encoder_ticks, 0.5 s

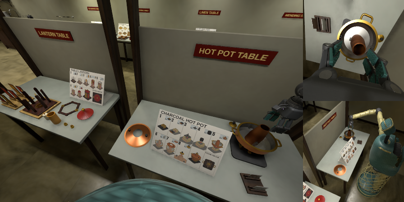R joints 134 64 35 102 -75 -72 -63, 698 -502 286, 0 -1 -100, 100 0 0, 72. Torso joints 756. Base. Camera 131 24 812, 71 22 -67, 29 -96 0
3569,2771,2441,3210,1191,1224,1333,72,756,0,0,2048

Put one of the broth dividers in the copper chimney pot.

3642,2895,2379,3371,1088,1198,1366,56,756,0,0,2048
